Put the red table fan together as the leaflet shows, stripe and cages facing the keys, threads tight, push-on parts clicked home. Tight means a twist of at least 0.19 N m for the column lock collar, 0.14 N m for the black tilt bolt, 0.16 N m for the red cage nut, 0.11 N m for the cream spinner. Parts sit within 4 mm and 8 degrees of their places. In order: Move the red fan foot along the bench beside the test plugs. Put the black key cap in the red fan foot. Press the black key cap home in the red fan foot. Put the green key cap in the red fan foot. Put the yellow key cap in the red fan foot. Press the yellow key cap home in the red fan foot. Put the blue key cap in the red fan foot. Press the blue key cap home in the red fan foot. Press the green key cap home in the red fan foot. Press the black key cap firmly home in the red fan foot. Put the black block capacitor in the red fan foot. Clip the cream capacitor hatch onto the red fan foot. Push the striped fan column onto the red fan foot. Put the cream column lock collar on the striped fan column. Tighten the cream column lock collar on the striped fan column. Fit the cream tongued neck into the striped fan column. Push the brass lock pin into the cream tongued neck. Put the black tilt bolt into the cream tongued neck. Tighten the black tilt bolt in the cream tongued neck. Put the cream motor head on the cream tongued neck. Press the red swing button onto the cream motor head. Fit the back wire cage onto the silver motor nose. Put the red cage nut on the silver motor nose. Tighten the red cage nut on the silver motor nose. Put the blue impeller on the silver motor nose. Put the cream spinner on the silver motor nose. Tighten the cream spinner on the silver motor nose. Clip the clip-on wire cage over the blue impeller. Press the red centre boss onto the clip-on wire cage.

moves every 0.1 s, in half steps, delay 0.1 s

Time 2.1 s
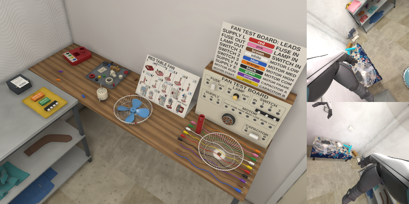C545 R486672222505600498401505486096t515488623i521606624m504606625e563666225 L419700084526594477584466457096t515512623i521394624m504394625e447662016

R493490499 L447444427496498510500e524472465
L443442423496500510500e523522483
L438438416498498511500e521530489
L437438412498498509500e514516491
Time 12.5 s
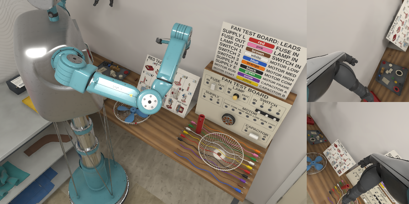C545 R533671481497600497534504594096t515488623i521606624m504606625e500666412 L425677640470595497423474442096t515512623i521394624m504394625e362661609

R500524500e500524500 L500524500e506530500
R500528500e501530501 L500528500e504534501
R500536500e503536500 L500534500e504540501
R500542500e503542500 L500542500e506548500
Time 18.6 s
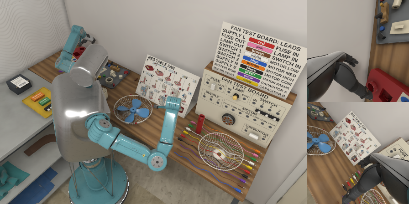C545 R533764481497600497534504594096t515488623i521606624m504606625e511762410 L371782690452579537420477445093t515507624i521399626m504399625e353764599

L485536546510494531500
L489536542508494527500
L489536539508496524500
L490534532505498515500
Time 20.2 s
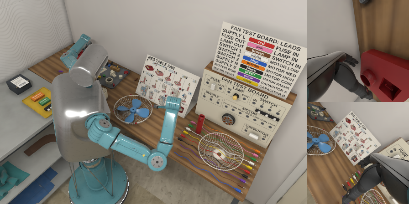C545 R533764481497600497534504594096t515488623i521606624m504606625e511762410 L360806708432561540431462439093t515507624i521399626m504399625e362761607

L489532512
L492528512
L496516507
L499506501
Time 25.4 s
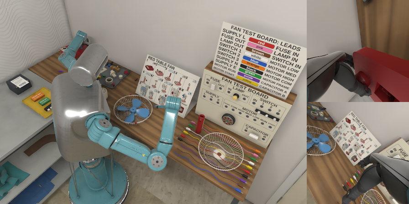C545 R533764482497600496534505594096t515488623i521606624m504606625e511762410 L355793705432561541430462439074t515500625i522409625m505413626e357760603

L517460455499500507500
L525470447499500507500
L529478442499502507500e473512470
L529482442498502509500t489473498i500526498m500515497e475512469
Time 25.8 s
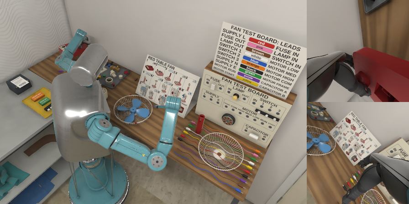C545 R533764482497600496534505594096t515488623i521606624m504606625e511762410 L359787696431559542431462439074t515500625i522409625m505413626e351764597

L530482444498500509500e480514471
L530484446498500509500e483510477
L528486452498500509500e484504479
L517490470t490473499e490500488
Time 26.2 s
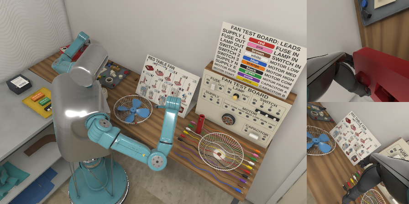C545 R533764482497600496534505594096t515488623i521606624m504606625e511762410 L365784685430556544431461439073t515500625i522409625m505413626e347767591

Le496496496
L501496499496500504500
hold
L501492499
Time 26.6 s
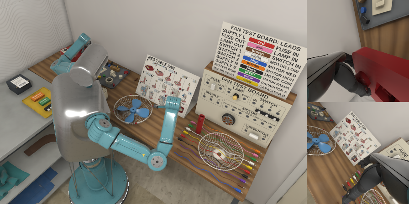C545 R533764482497600496534505594096t515488623i521606624m504606625e510762410 L366784682429555544431461439073t515500625i522409625m506414626e347767591

R500492497e500490497 L501484496e500494503
R500478497e496474496 L501472496e503488503
R498464496e491458495 L500460497e504476504
R497452497501500499500e490450496 L501448499t490473499e505466507
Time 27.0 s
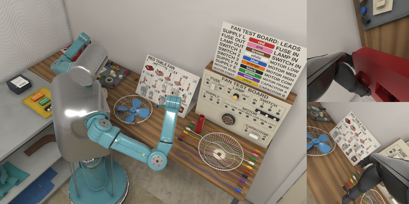C545 R533760482497600496534504594096t515488623i521606624m504606625e510757409 L366781682429555545431462439073t515500625i522409625m506414626e348765591

R500446497e494446500 L503438497e505462510
R501452499e494450503 L504444498e503462508
R501458499e492454500 L503452497e503462506
R500458497e492454500 L503452497e502460504
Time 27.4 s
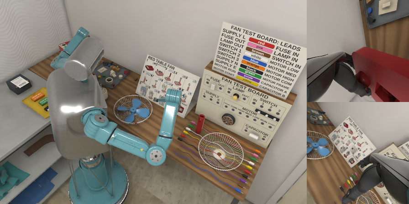C545 R533750481497600497534504594096t515488623i521606624m504606625e508746409 L366770682429555545431461439073t516500625i522409625m506414626e349758592

R500458497e492454500 L503450497e500458506
R501460499e492456500 L503452497e500460506
R501462499e492456500 L503454497e502460504
R500460497e492454500 L503450497t491474499e502458504
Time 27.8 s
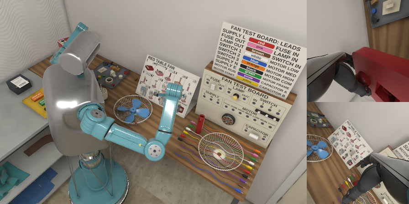C545 R533740482497600497534504594096t515488623i521606624m504606625e507736409 L366761682429555545431461439073t516500625i522409625m506414626e349751593

R500458497e492454500 L503450497e503458506
R503460497e493454502 L504450498e503458506
R504466498e492458500 L504456498e504462504
R501478499e491466498 L504468498e504468501
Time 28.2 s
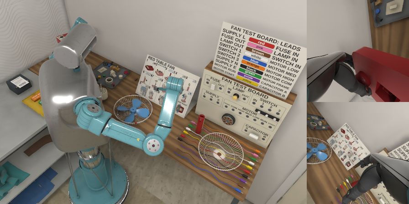C545 R533732481497600497534504594096t515488623i521606624m504606625e505727410 L366752682429555544431461438073t517500625i522409625m506414626e350743593

R501492499499500501500 L503484497e504486498
Le503498500
hold
hold
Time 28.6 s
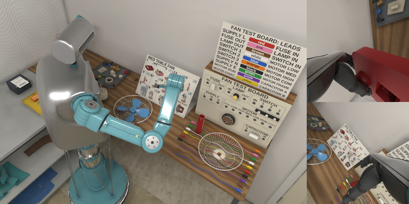C545 R533730482496600496534505594096t515488623i521606624m504606625e504725409 L366750682429555544431461439073t517500625i522409625m506414626e351742593

hold
hold
B500496500
Lt488474499 B501489499
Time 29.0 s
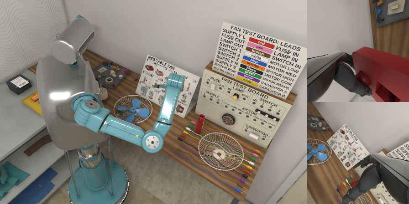C545 R533730482496600496534505594096t515488623i521606624m504606625e505724409 L366750682429555544431461439073t517500625i522409625m506414626e351742592

B502481497
B503473496
B503465496
B504458495
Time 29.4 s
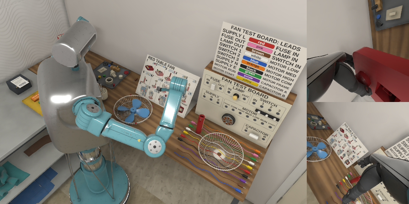C545 R537730472496600496535505594096t515488623i521606624m504606625e509724398 L372750674430555545431461439073t517500625i522409625m506414626e358742582

B505452494
B505447493
R503500494 B505442493
B506438492
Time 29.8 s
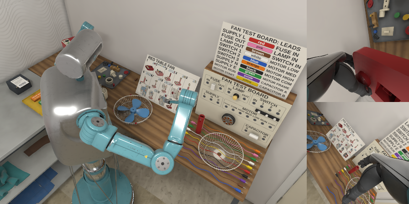C545 R547730449496600496536505593096t515488623i521606624m504606625e518724374 L386750655431555546430461441073t517500625i522409625m506414626e370742562

B506435492
B506433492
B507432491
B507432491
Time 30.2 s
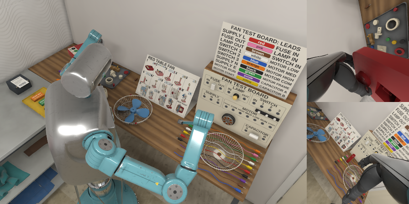C545 R560730419496600496539505592096t515488623i521606624m504606625e529724344 L404750628432555548428461442073t517500625i522409625m506414626e386742536

B506433492
B506435492
B506438492
B505442492
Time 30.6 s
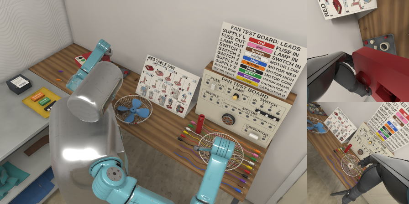C545 R571730387496600496541505591096t515488623i521606624m504606625e538724315 L421750601433555550427461444073t517500625i522409625m506414626e401742510

B505446493
B505452494
B504458495
B503465496
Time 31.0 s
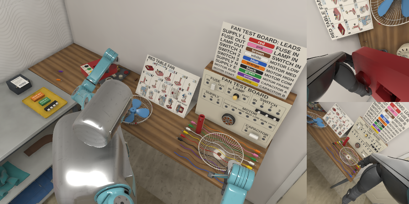C545 R580730363496600497543505590096t515488623i521606624m504606625e545724292 L435749579434555551426461446073t517500625i522409625m506414626e411742490

B503472497
B502480497
B501488498
hold
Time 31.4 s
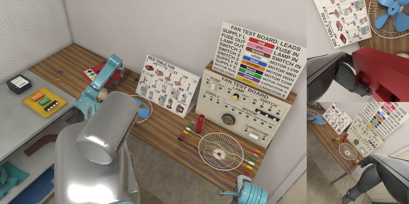C545 R584730351496600497544505590096t515488623i521606624m504606625e548724282 L441749569435555552425461446073t517500625i522409625m506414626e416742482

hold
hold
hold
hold
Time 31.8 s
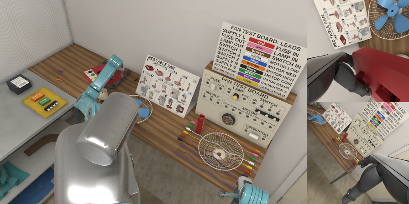C545 R584730351496600496544505590096t515488623i521606624m504606625e548724283 L441750569435555552425461447073t517500625i522409625m505414626e416742482

L529504478
L555516464
L572524454496498504500
L576526450
